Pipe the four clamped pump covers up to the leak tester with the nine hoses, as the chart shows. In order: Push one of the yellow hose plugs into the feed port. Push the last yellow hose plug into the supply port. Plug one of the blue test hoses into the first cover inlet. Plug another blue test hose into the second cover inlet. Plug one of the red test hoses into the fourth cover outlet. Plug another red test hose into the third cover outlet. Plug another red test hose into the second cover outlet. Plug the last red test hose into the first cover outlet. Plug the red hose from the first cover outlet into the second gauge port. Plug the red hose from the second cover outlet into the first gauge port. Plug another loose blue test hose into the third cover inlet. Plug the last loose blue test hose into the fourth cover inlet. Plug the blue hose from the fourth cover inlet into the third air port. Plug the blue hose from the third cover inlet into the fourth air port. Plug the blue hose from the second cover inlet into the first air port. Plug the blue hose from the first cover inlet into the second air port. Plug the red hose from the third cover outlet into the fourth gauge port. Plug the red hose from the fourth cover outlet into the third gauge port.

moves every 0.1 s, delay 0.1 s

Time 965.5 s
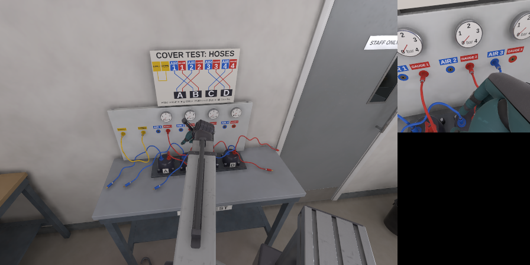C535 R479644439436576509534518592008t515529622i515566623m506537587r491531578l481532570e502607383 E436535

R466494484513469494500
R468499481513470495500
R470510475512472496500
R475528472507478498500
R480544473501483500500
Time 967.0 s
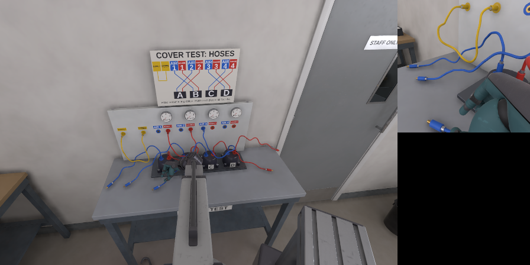C535 R450693418451581468442497581008t515529622i515566623m506537587r491531578l481532570e493649390 E436535

hold
hold
R493505496500503500500
R487512491499506501500
R482517487499509501500
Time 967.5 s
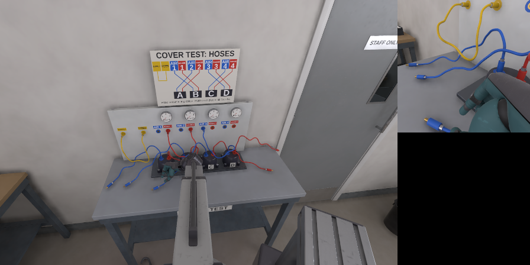C535 R449694419451581468442497581008t515529622i515566623m506537587r491531578l481532570e492650389 E436535

R481518488499510501500
R484517490499507501500
R489515493500504501500
R492513496
R494511497
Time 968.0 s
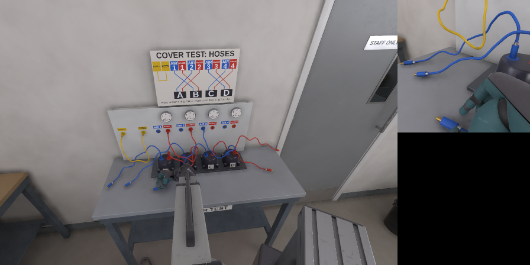C535 R441703413446580473453498588008t515529622i515566623m506537587r491531578l481532570e486658380 E436535

R497507499l501500501
hold
Rt497498501
Rt496497501l501501500
R498503500500500500500t496498501i500498500
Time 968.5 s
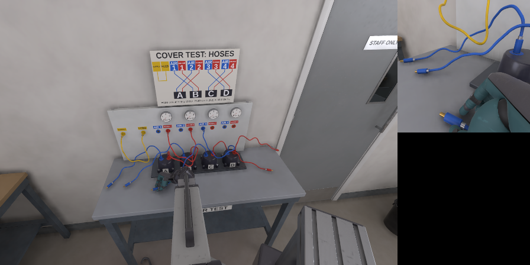C535 R439706413445579474454497589006t518530621i515566623m506537587r491531578l481532571e485660379 E436535

R498502500500500501500t497502501i501495499
R498501500499500501500
Rt497502501
R499502501500500501500t497503500i499502500
Rt497504500i499504501
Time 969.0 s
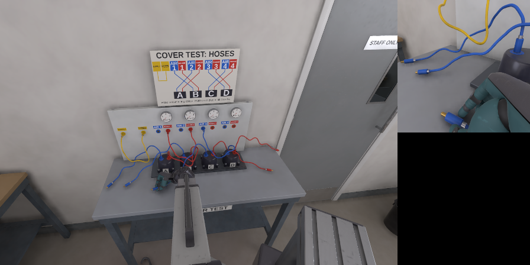C535 R439705413444579473454498589002t517532622i516561622m506537587r491531578l482533570e485660380 E436535

Rt497504500
R498503500t497504500
Rt497504500i500498500
Rt497504500i501496499
R499502501i501495499
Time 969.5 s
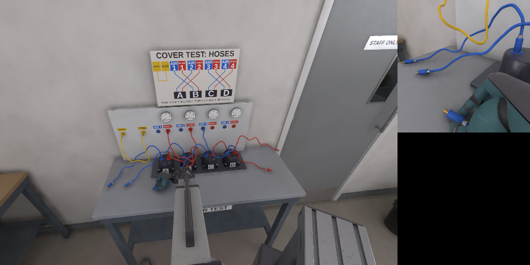C535 R439706412444578473454498589000t519536622i515565623m506537587r491531578l482533570e485661380 E436535

Rt496499500i500501500
Rt497507497i501493499m500499498r500500498l501500499
Rt498516492i502484496m500498496r501499496l501499496
Rt500523489i504477493m500498496l502499496
Rt500523489i504477492m500498496r500499496l502499496
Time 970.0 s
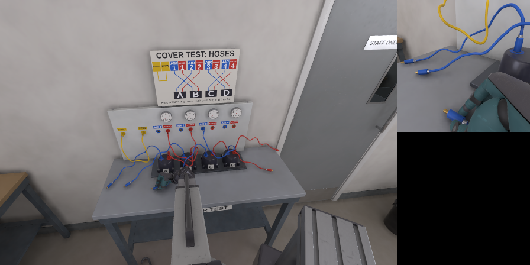C535 R439706412444578473454498589000t519538621i516562622m506536585r491531577l482532569e485661380 E436535

Rm500498496r500499496l501499496
Ri502477492m501498496r500499496l501499496
Rm501499496r500499496l501499496
Rm500499496r500499496l501500496
Rm500499496r500499496l501500496
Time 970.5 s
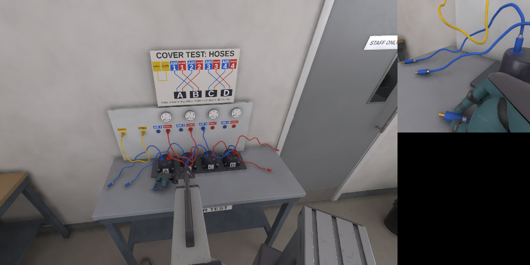C535 R439706412444578473454497589000t519539621i527559622m507533579r492529572l484531563e485661380 E436535

Rt500523490i491481493m500499496r500499496
Rm500499496r500499496l500500497
R500500501t500524489i493479492m500500496r500499496
R500498501i502476491
R500495501
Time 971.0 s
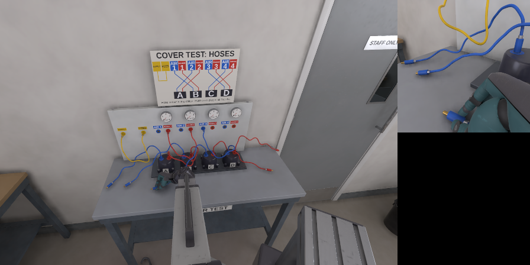C535 R439705413443578473454497589000t517539622i516561622m507532574r492528567l484531558e485660380 E436535

R499491500m500501497r500501498
R499492500t502518493i499483495
R499496500t503512496i497490497m500500498r500501498l500500499
Rr500500497
Rt504515495i500489497
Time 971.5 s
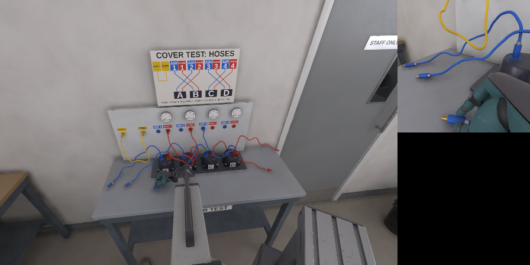C535 R439703412444578473454497589000t513539622i519559622m507533570r492528566l484531557e485658379 E436535

Rr499501498l500500501
hold
hold
R500500500
hold
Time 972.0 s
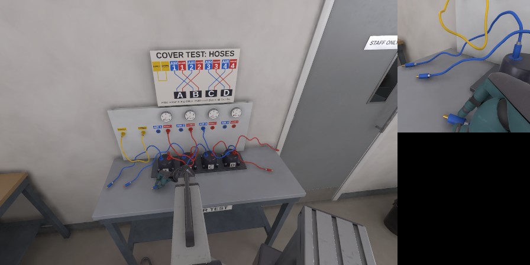C535 R439702412444578473454497589000t513537623i516559622m507532570r492529564l483531556e485658379 E436535

hold
hold
R499499500t504521491i503484495m500500501
R499497500t504525489i503480493
R499495500t504526489i503479493
R499495501
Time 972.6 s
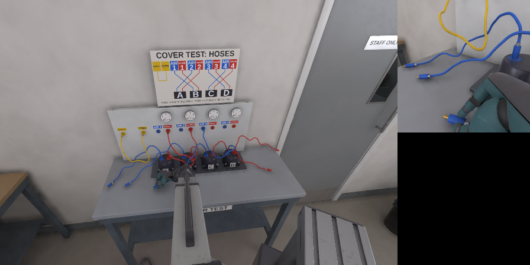C535 R440702412444578473454497589000t513538623i516559622m507532570r492529564l483531556e485657379 E436535

R499495501t505525489
R499496500t506527488i504480492m500500499
R499497500t505526488i503482491
Rt506530485i504477488
Rt508535481i506472485
